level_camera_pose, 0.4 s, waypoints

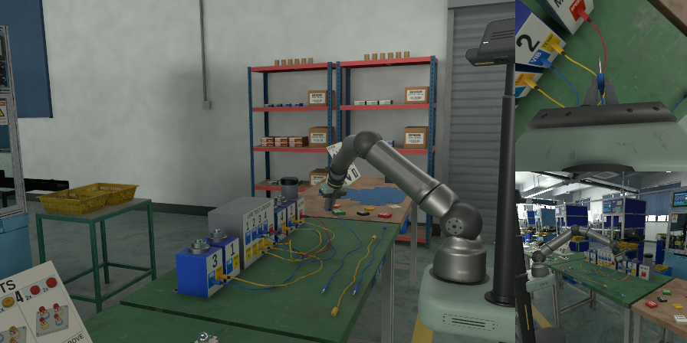R 298 467 1977, -15 91 39, 93 0 37, 12. Base. Camera 587, 0 15 99, 100 3 0
R574617744485591539593500537012 B500500500

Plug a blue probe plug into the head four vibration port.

R551620723469591529568500573000
